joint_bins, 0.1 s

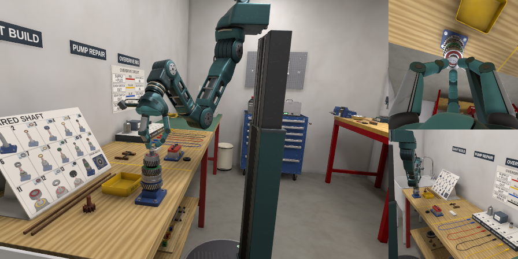R joints -52 29 110 11 -99 169, 351 376 192, 0 1 -100, -38 -93 0, 19, tips 0 -18 151, 16 9 152, -14 8 152. Torso joints 748. Base. Camera 209 1095 381, 1 -98 -19, -100 -2 4

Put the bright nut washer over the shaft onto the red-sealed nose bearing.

128 125 127 128 132 127 7 128 128 128 128 128 128 128 128 128 128 128 128 128
